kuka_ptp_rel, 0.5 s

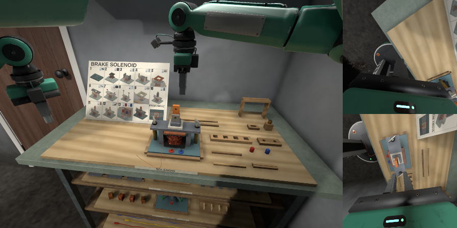R joints 34 52 -55 123 57 -96 -20, 433 -248 252, 0 -1 -100, 98 -19 0, 20. L joints 13 39 -46 123 37 -99 95, 377 195 178, 1 -1 -100, 64 -77 1, 0. Torso joints 946. Base. Camera -66 -195 448, 86 -2 -50, -3 -100 0

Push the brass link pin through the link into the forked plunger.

R: PTP_REL {A1 -2.91, A2 8.50, A3 2.86, A4 -9.66, A5 3.06, A6 6.36, A7 -6.79}
R: GRIP(22.7)
L: PTP_REL {A1 -0.02, A2 0.05, A3 0.04, A4 -0.04, A5 0.05, A6 0.08, A7 -0.06}
